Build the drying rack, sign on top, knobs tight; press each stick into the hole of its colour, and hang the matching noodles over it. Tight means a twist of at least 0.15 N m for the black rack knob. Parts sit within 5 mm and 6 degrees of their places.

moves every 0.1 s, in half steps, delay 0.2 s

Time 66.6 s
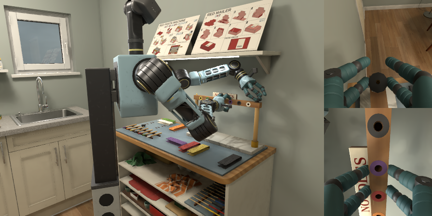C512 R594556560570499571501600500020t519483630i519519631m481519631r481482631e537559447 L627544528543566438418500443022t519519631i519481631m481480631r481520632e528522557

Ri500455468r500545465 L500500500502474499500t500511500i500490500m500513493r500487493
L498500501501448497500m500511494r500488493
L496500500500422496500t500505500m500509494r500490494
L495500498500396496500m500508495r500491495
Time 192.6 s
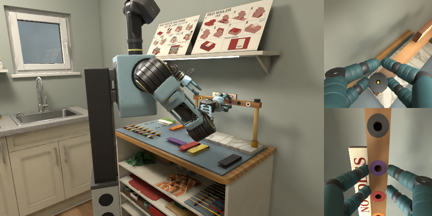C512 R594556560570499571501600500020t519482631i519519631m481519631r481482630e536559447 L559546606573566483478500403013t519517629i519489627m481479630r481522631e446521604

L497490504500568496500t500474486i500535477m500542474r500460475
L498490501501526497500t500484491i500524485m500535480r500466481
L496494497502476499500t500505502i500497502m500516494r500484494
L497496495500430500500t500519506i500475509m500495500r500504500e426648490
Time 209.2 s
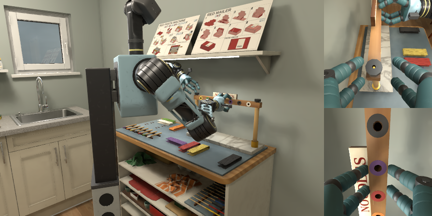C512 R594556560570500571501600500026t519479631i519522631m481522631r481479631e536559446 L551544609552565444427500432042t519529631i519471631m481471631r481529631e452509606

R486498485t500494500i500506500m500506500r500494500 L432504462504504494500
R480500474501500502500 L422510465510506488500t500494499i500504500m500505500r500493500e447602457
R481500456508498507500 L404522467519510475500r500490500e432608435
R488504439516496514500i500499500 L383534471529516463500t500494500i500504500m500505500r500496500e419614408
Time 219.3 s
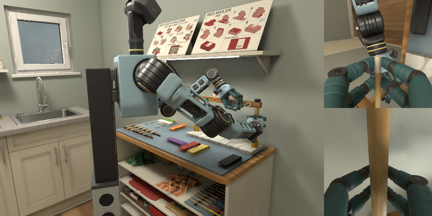C512 R628578534548500588412500548004t519490631i519510631m481511631r481489631e546552438 L597556519547571447453571553002t519509630i519490630m481491630r481509630e508560553

L517498516500498500500
L518496518497498504500
L518494518496498504500
L518494518496500504500
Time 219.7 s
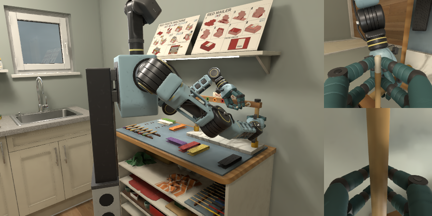C512 R628578534547500588412500547004t519490631i519510631m481511631r481489631e546552438 L600555522547571447453571553002t519509630i519491630m481491630r481509630e510557554

L517496516497500504500
L515496517
Rr500502499 L514498515
Rt500500499 L514500515
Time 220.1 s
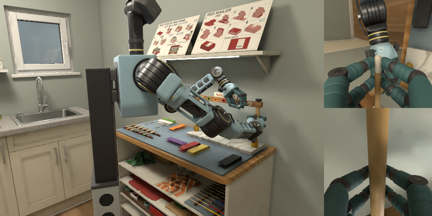C512 R628578533548500588412500548005t519489632i519511631m481511631r481488632e546552438 L603555525545571445451571551002t519509630i519491630m481491630r481509630e513554554

Rr500503498
Rt500501499m500499500r500504498 L503502505501498497500
Rt500502499r500505498 L493502499503498496500
L485504492504498496500
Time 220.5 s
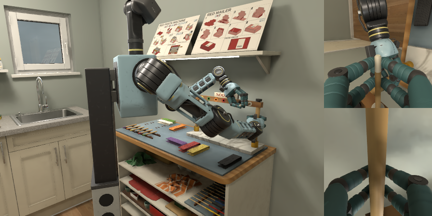C512 R628577533547500588412500547006t519488631i519511631m481511631r481487632e546552439 L605554526544571445451571551002t519509630i519491630m481491630r481509630e513553555

Rt500503499r500506498 L480504487504500496500
Rt500501500 L482502486503500496500
Rr500501500 L487498491501500497500
Rr500498501
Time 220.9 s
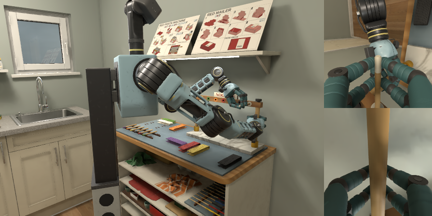C512 R628578534547500588412500547004t519490630i519511631m481511631r481491630e546552438 L603555525546571447452571552002t519509630i519491630m481491630r481509630e511556554

hold
hold
Lt500489495i500520489m500521489r500481490
Lt500496498i500507497m500507497r500493497
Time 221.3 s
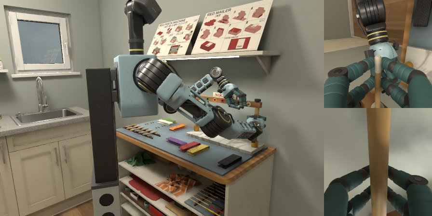C512 R628578534547500588412500547004t519490631i519511631m481510631r481490631e546552438 L602555524547571447453571552004t519510630i519490630m481490631r481510630e511556554

Lt500501500i500499500m500499500r500501500
Lt500503500i500497500m500497500r500503500
L497500499t500505500i500495500m500495500r500505500
Lt500508500i500492500m500492500r500508500
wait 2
L496496500
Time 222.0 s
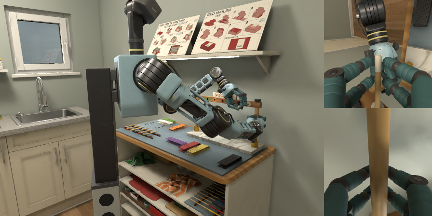C512 R628578534547500588412500547004t519490631i519511631m481510631r481490631e546552438 L602555524547571447453571552019t519518630i519483631m481483631r481517631e511556554

L489490510
L476484523499502498500t500500501
L457488544499508494500
L435498563498512487500
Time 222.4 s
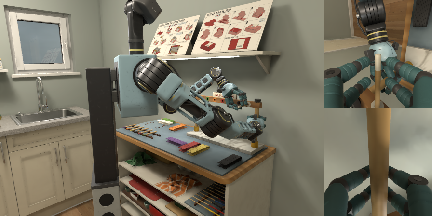C512 R628578534547500588412500547004t519490631i519511631m481510631r481490631e546552438 L601554525547570447453571552023t519519630i519481631m481480631r481519631e510557555

L415516582498516483500e429544537
L401530593500518478500
L392540598505518478500
L388542598509516478500
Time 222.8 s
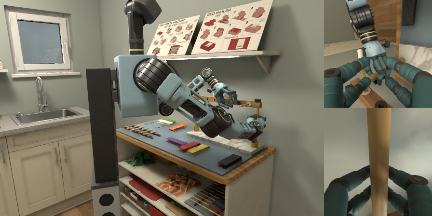C512 R628578534547500588412500547004t519490631i519511631m481510631r481490631e546552438 L588556538549565442464575555023t519519631i519481631m481480631r481519631e498564562

L384542595514512480500
L383542593517508480500e381526521
L381540590523506484500e381518512
L380540586526502489500e385512506
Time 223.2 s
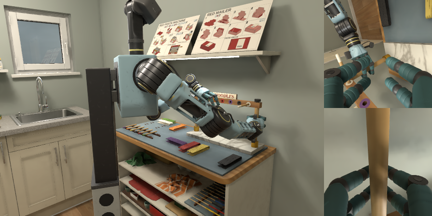C512 R628578534547500588412500547004t519490631i519511631m481510631r481490631e546552438 L568563555554562443479575562023t519519631i519481631m481480631r481519631e477570567

L376540583530500494500e385504503
L375542582531498500500e389498497
L373540578534498506500
L374542575534496510500
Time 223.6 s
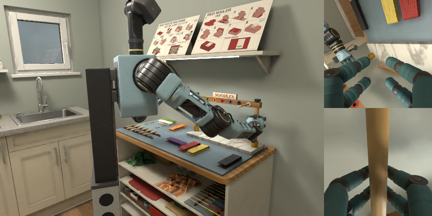C512 R628578534547500588412500547004t519490631i519511631m481510631r481490631e546552438 L547570571557568454483565574023t519519631i519481631m481480631r481519631e456572567

L373542572532494515500
L372544570530492521500
L371544568528490526500e401460489
L370544566528488529500e406456486
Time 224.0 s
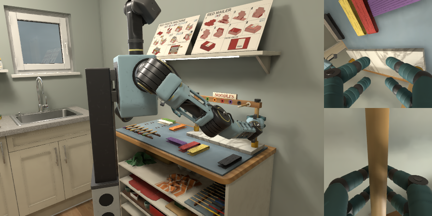C512 R628578534547500588412500547004t519490631i519511631m481510631r481490631e546552438 L525578584553579470476548584023t519519631i519481631m481480631r481519631e438569564

L369546565524488531500
L368548563520486532500
L369550560517484534500
L368550558515480535500
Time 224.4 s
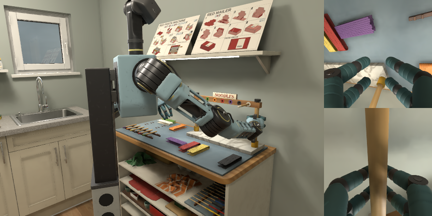C512 R628578534547500588412500547004t519490631i519511631m481510631r481490631e546552439 L502586596540590485463531588023t519519631i519481631m481480631r481519631e423562560

L367552556511478537500
L366554555509478536500
L366556555507478537500e475480481
L369556551506476535500e485488483
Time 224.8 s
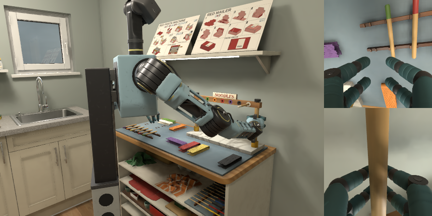C512 R628578534547500588412500547004t519490631i519511631m481510631r481490631e546552439 L480595606522597495448516584023t519519631i519481631m481480631r481519631e415557555

L383550542504478531500e488492488
L402542533504482527500
L436526520503488519500
L467512510
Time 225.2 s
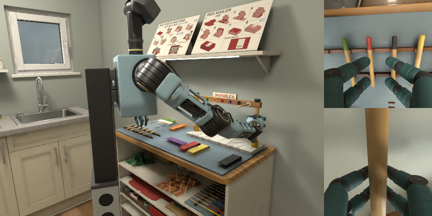C512 R628578534547500588412500547004t519490631i519511631m481510631r481490631e546552439 L459605615505600499436504577023t519519631i519481631m481480631r481519631e412555553

hold
hold
hold
L496508497
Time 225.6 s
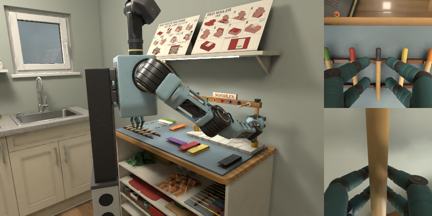C512 R628578534547500588412500548004t519490631i519511631m481510631r481490631e546552439 L455606616500600500434500575023t519519631i519481631m481480631r481519631e412554553

L496518497
L496528497
L498532496
L498532496
L498526496t500494500i500504500m500505500r500496500
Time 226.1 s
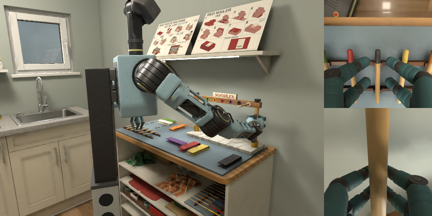C512 R628578534547500588412500547004t519490631i519511631m481510631r481490631e546552439 L455610616500600500434500575023t519519631i519481631m481480631r481519631e412555552

L498516496
hold
Lt500494499i500504500m500505500r500496500
Lt500494499i500504500m500505500r500496500
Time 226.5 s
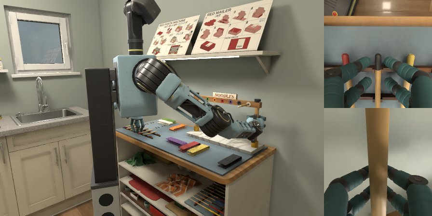C512 R628578534547500588412500547004t519490631i519511631m481510631r481490631e546552439 L455614616500600500434500575015t519514631i519483631m481484631r481517631e413555552

Lt500495500i500504500
Lt500501500i500504500m500505500r500496500
Li500502501m500499500r500496501
Li500499500
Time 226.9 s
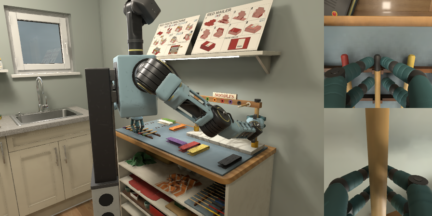C512 R628578534547500588412500547004t519490631i519511631m481510631r481490631e546552439 L455614616500600500434500575007t519510631i519487631m481487631r481513631e413555552

L496500497t500495498i500504498m500506497r500496498
Lt500488495i500516492m500518492r500486492
Lt500482492i500525487m500527486r500477486
L499496498t500482491i500527485m500529484r500474485
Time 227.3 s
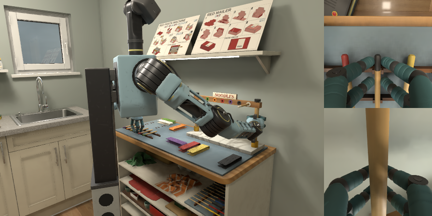C512 R628578534547500588412500547004t519490631i519511631m481510631r481490631e546552439 L454614616500600500434500575007t519510631i519488631m481488631r481511631e413555552

L501482497r500475486
L504464496501502497500r500476486
L523446489500510491500
L548436479501520484500
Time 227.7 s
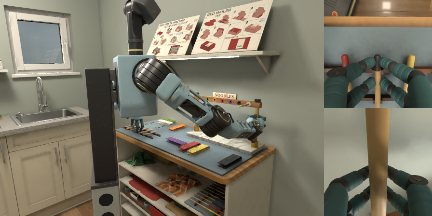C512 R628578534547500588412500547004t519490631i519511631m481510631r481490631e546552439 L455613616500600500434500575003t519509630i519489630m481490631r481510630e412555552

L580432467499532476500
L604432458499542467500
L620434450498544463500e521518512
L627434446498544461500
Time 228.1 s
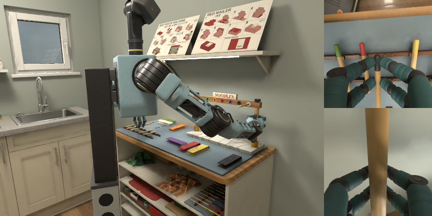C512 R628578534547500588412500547004t519490631i519511631m481510631r481490631e546552439 L464602612510600499445506583003t519509630i519489630m481490631r481510630e412554553

L627432442497540462500
L626432440497536462500
L625432436494530465500
L626434434492526466500
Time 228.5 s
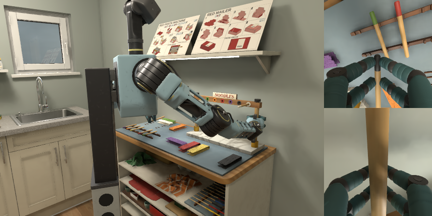C512 R628578534547500588412500547004t519490631i519511631m481510631r481490631e546552439 L487591603531595493470516594003t519509630i519489630m481490631r481510630e417558556

L626436429489522468500
L624438426485518470500
L621440420480512474500e575526543
L619442417478508478500
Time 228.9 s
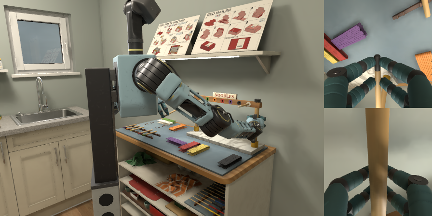C512 R628578534548500588412500548004t519490631i519511631m481510631r481490631e546552439 L509579592546587483489524596003t519509630i519489630m481490631r481510630e426562564

L619444412474504484500
L618446409470500488500
L615452403466496494500e603514536
L613456400463492498500e610514524
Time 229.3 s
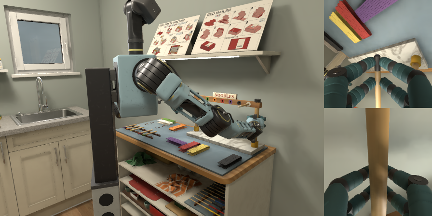C512 R628578534548500588412500548004t519490631i519511631m481510631r481490631e546552439 L531569577555578470497538593003t519509630i519489630m481490631r481510630e441565572

L611460394462490505500e618512513
L608464389462486510500e623508502
L605468383463482516500e628506488
L604472380464478522500e632502473
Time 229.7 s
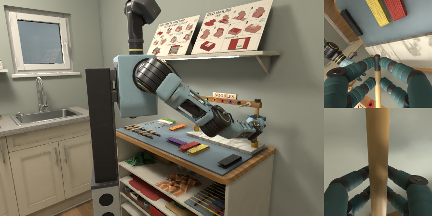C512 R628578534548500588412500548004t519490631i519511631m481510631r481490631e546552438 L551562560556571457492556582003t519509630i519489630m481490631r481510630e461567575

L600476377467476528500e632498460
L596480379470474530500e628490448
L589484396476476528500e614484446
L578488419483478524500
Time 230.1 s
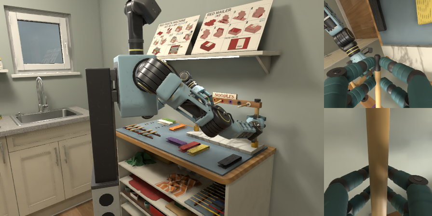C512 R628578534548500588412500548004t519490631i519511631m481510631r481490631e546552438 L569558540552569449473570567003t519509630i519489630m481490631r481510630e483567570

L563492456490484516500
L546494484494490510500
L525496501r500476487
L511498504
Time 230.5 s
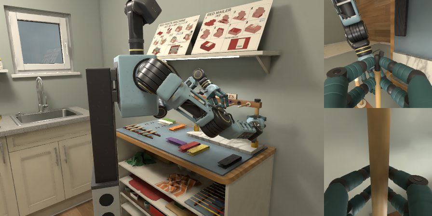C512 R628578533548500588412500548004t519490631i519511631m481510631r481490631e546552438 L583556527548571448457571556003t519509630i519489630m481490631r481510630e497564564

hold
hold
hold
L501496502
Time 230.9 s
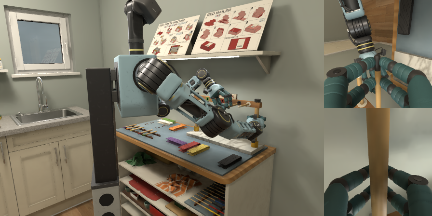C512 R628578534548500588412500548004t519490631i519511631m481510631r481490631e546552438 L585556528548570448455571554003t519509630i519489630m481490630r481510630e498563564

L504492504500502500500
L509490509498502501500
L512490512
L515494513
L516496514
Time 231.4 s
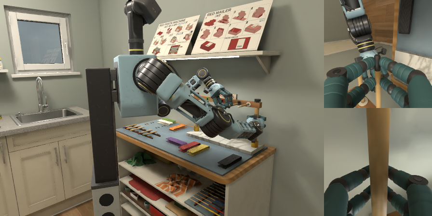C512 R628578534547500588412500547004t519490631i519511631m481510631r481490631e546552438 L586555529548570447455571554003t519509630i519489630m481490630r481510630e499562564

L517498516501500502500
L518496518499500503500
L520496517497500504500
L520492517496500504500
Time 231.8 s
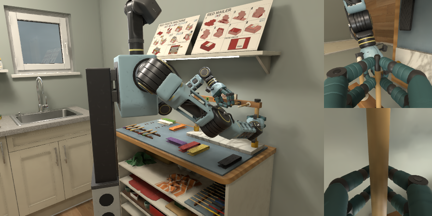C512 R628578534547500588412500547004t519490631i519511631m481510631r481490631e546552438 L590555532547571447455571554003t519509630i519489630m481490630r481510630e502560565

L517494516496500504500
L516494514
L514496515
L513498513
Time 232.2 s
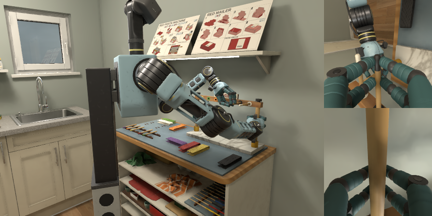C512 R628578534547500588412500547005t519490631i519511631m481510631r481488632e546552438 L593554535545570445453571553003t519509630i519489630m481490631r481510630e505557565

Rr500502499 L513500513
L512500510
Rt500501500r500504498 L502502504
L495502498503498496500
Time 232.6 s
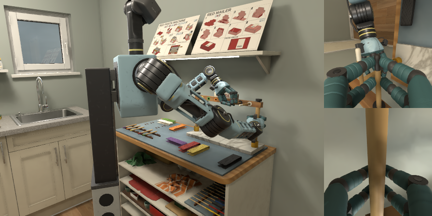C512 R628578533547500588412500547006t519488631i519511631m481510631r481487632e546552439 L595553536544570444453571553003t519509630i519489630m481491630r481510630e506556566

Rr500506498 L487504491504498496500
Rt500502499r500506498 L481504485504500496500
L482502486503500496500
Rr500502500
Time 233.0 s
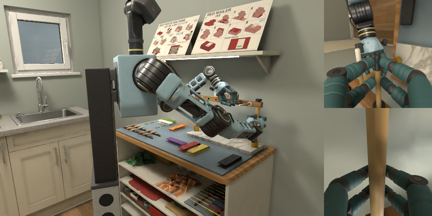C512 R628578534547500588412500547005t519489631i519511631m481511631r481489631e546552438 L594554536546571446454571553003t519509630i519489630m481490631r481510630e504557566

Rr500499501 L493498495
Rt500499500r500497501
hold
Lt500487494i500521489m500521488r500482491
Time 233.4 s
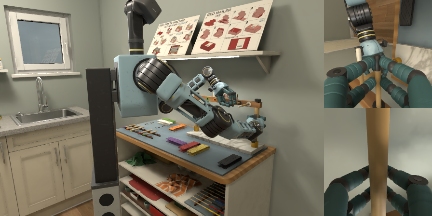C512 R628578534547500588412500547004t519490631i519511631m481510631r481491631e546552438 L592554534546570446455571554003t519509630i519489630m481490631r481510630e503558565

Lt500496498i500507497m500508497r500494498
Lt500501500i500499500m500499500r500501500
Lt500503500i500497500m500497500r500503500
Lt500505500i500495500m500495500r500505500
Lt500509500i500492500m500491500r500508500
Li500494500
Lt500505501m500495500r500504500
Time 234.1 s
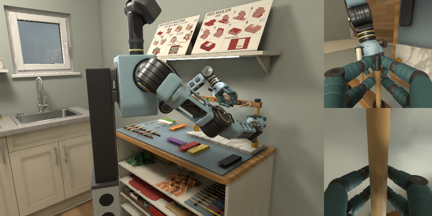C512 R628578534547500588412500547005t519489631i519511631m481510631r481489631e546552438 L592554534546570446455571554014t519514630i519484631m481485631r481515631e503558565

L496498500
L487490511502502499500
L474482524503502496500
L452484544508504489500
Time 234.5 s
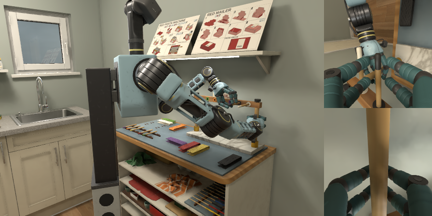C512 R628578534547500588412500547005t519489631i519511631m481510631r481489631e546552438 L592554535546571446455571554023t519520631i519480631m481480631r481519631e503558566

L431494563514508484500
L407510582521512479500e412530543
L392522593528514475500e388532544
L383532598535512476500e371526541
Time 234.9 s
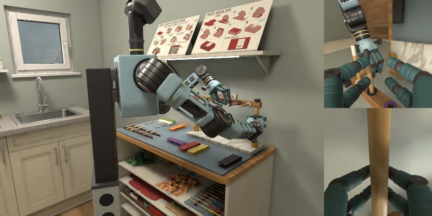C512 R628578534547500588412500547005t519489631i519511631m481510631r481489631e546552438 L582553545550570450463570561023t519520631i519480631m481480631r481519631e493561572

L380536599539512481500e365516538
L379538598542510486500
L380538595543510492500
L379538593544508498500
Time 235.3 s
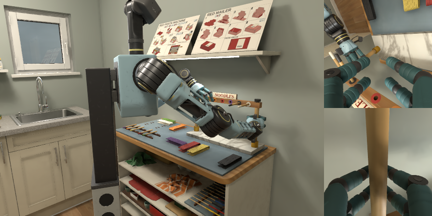C512 R628578534547500588412500547005t519489631i519511631m481510631r481489631e546552438 L561559563557573461476559577023t519520631i519480631m481480631r481519631e470565578

L379538593543506506500e386488498
L378538591541506511500e395488487
L378538591539504516500e405486480
L377540590537502520500
